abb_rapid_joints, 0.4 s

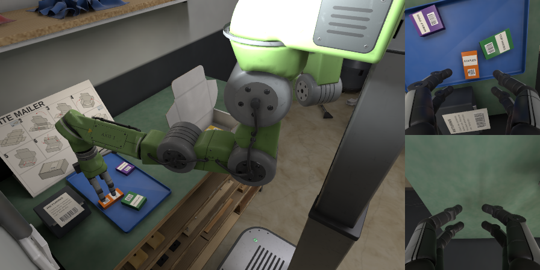R joints 40 -10 62 59 53 -113 -91, 510 -469 125, 41 1 -91, -1 100 0, 35, tips 18 -26 147, 18 25 146, -18 25 146, -18 -25 146. L joints 21 -2 75 24 41 -121 8, 526 363 90, 0 0 -100, -97 23 0, 75, tips 18 45 147, 18 -46 147, -18 -45 147, -18 46 147. Torso joints 752. Base. Camera -83 571 727, 49 -61 -62, -79 -61 -4
T_ROB_R: MoveAbsJ [40.0,-10.0,62.5,58.7,52.5,-112.6,-90.5], vmax, fine, tool0;
T_ROB_R: g_MoveTo 35.1;
T_ROB_R: Set_thumb [18.4,-25.9,146.6];
T_ROB_R: Set_index [18.4,25.2,146.4];
T_ROB_R: Set_middle [-18.4,25.1,146.4];
T_ROB_R: Set_ring [-18.4,-25.0,146.1];
T_ROB_L: MoveAbsJ [20.5,-1.6,75.0,24.5,41.4,-120.7,7.8], vmax, fine, tool0;
T_ROB_L: g_MoveTo 74.7;
T_ROB_L: Set_thumb [18.3,45.1,147.0];
T_ROB_L: Set_index [18.4,-45.6,146.9];
T_ROB_L: Set_middle [-18.4,-45.3,146.8];
T_ROB_L: Set_ring [-18.4,45.7,146.9];
Set_torso [752.0];
Set_base [0.0,0.0,0.0];

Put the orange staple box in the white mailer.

T_ROB_R: Set_index [18.4,25.3,146.3];
T_ROB_R: Set_middle [-18.4,25.2,146.3];
T_ROB_R: Set_ring [-18.4,-25.1,146.1];
T_ROB_L: MoveAbsJ [20.9,1.9,65.0,23.5,35.6,-109.8,10.2], vmax, fine, tool0;
T_ROB_L: g_MoveTo 60.3;
T_ROB_L: Set_thumb [18.3,36.6,147.0];
T_ROB_L: Set_index [18.4,-37.2,146.9];
T_ROB_L: Set_middle [-18.4,-35.3,146.8];
T_ROB_L: Set_ring [-18.4,36.4,146.9];
Set_base [0.1,0.0,0.0];
